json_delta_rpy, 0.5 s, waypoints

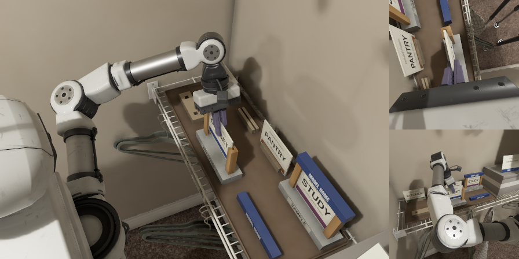R 633 146 1166, -4 -37 -93, -99 12 0, 3. Base. Camera 297 -309 1833, 32 56 -76, 87 -49 0

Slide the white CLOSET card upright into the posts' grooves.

{"arm": {"position": {"x": 0.1, "y": 0.2, "z": -27.7}, "rotation": {"roll": 0.1, "pitch": -0.1, "yaw": 0.0}, "grip": 0.00}, "base": {"forward": -0.1, "left": 0.0, "turn_left": 0.0}}
